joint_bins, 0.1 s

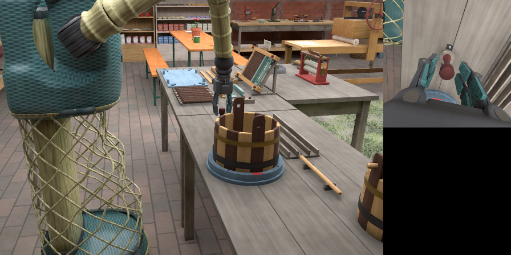R joints 124 7 30 111 -61 -33 -26, 648 -24 129, 0 0 -100, 100 7 0, 50. Torso joints 725. Base. Camera 329 -1619 666, 10 93 -36, 99 -11 1

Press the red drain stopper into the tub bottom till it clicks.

128 128 128 128 128 128 128 27 128 128 128 128
